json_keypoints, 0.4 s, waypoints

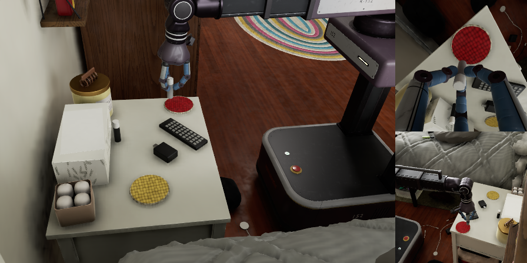R 723 66 85, 9 -4 -100, -34 94 -7, 13, tips 0 -15 146, 12 7 145, -12 7 145. Camera 827 978 648, -16 -76 -63, -98 17 5
{"arm": {"points": [712.4, 70.3, 203.9, 728.7, 50.3, 85.6, 717.6, 81.1, 83.4], "thumb": [0.0, -15.0, 145.8], "index": [12.1, 7.3, 145.3], "middle": [-12.2, 7.2, 145.4]}}

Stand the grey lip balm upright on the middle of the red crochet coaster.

{"arm": {"points": [686.0, 59.7, 203.8, 698.8, 45.2, 85.0, 692.0, 64.0, 83.6], "thumb": [0.0, -8.2, 143.0], "index": [3.3, 2.0, 140.8], "middle": [-3.4, 1.9, 140.8]}}
